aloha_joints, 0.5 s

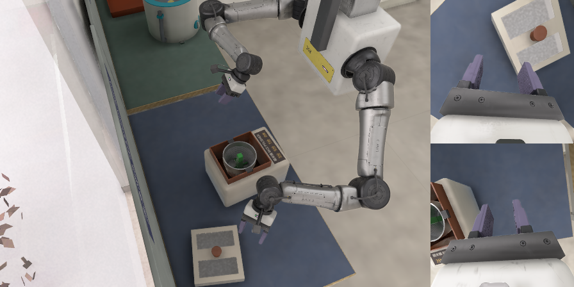R joints 85 22 -90 121 -130 100 102, 477 -27 252, 58 -6 -81, -10 -99 0, 38. L joints 32 53 -29 97 31 -85 -118, 569 480 134, 41 34 -84, 64 -77 0, 64. Torso joints 323. Base. Camera 802 813 1206, -19 -55 -82, -94 35 -2
[0.560, 0.921, -0.514, 1.686, 0.544, -1.490, -2.066, 0.68, 1.483, 0.375, -1.571, 2.109, -2.267, 1.738, 1.775, 0.40, 0.323, 0.000, 0.000, 0.000]

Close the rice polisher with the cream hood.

[0.842, 0.661, -0.616, 1.201, 0.374, -1.383, -2.147, 0.68, 1.487, 0.375, -1.566, 2.111, -2.259, 1.743, 1.774, 0.40, 0.320, 0.000, 0.000, 0.000]
